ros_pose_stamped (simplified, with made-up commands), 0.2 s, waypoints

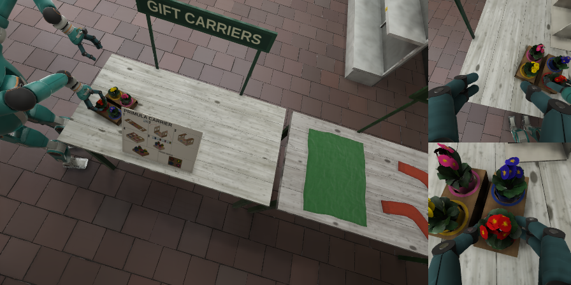R 506 34 69, 52 -14 -84, -27 -96 -1, 51, tips 0 -35 145, 12 32 146, -12 34 146. L 494 272 240, 55 -8 -83, -13 -99 0, 72, tips 0 45 145, 12 -44 147, -12 -44 147. Base. Camera 1032 -656 1240, 12 37 -92, 99 -1 12
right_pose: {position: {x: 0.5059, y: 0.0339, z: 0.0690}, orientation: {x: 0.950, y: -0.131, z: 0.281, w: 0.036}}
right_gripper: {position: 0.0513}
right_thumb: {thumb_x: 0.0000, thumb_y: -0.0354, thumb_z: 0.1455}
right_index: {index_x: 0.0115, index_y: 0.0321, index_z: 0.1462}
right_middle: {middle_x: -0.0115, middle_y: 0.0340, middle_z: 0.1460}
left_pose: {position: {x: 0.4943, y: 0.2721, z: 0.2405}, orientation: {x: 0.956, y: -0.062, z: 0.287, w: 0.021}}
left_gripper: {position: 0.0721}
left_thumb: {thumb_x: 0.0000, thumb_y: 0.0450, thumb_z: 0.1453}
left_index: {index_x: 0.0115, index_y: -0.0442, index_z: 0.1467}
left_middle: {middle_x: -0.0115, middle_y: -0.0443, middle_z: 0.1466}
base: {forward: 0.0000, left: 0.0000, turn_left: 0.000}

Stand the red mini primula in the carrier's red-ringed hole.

right_pose: {position: {x: 0.5058, y: 0.0338, z: 0.0686}, orientation: {x: 0.950, y: -0.131, z: 0.280, w: 0.036}}
right_gripper: {position: 0.0547}
right_thumb: {thumb_x: 0.0000, thumb_y: -0.0375, thumb_z: 0.1455}
right_index: {index_x: 0.0115, index_y: 0.0345, index_z: 0.1464}
right_middle: {middle_x: -0.0115, middle_y: 0.0363, middle_z: 0.1462}
left_gripper: {position: 0.0727}
left_thumb: {thumb_x: 0.0000, thumb_y: 0.0453, thumb_z: 0.1453}
left_index: {index_x: 0.0115, index_y: -0.0446, index_z: 0.1467}
left_middle: {middle_x: -0.0115, middle_y: -0.0446, middle_z: 0.1467}
base: {forward: 0.0000, left: -0.0001, turn_left: 0.000}
